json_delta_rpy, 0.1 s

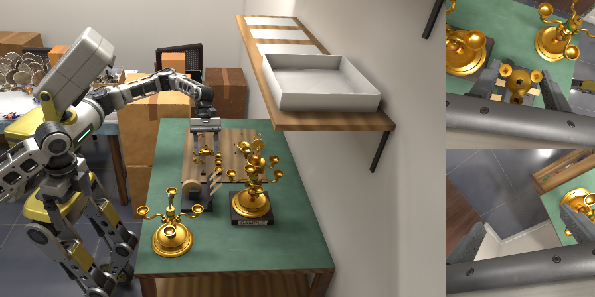R 280 -319 348, 0 0 -100, 0 100 0, 110. L 506 124 253, 20 -58 -79, -94 -34 0, 58. Base. Camera 735 -818 966, -14 80 -58, 98 21 5

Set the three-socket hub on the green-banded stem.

{"left": {"position": {"x": -8.7, "y": -21.1, "z": 7.3}, "rotation": {"roll": 0.0, "pitch": 0.0, "yaw": -3.9}, "grip": 0.43}}
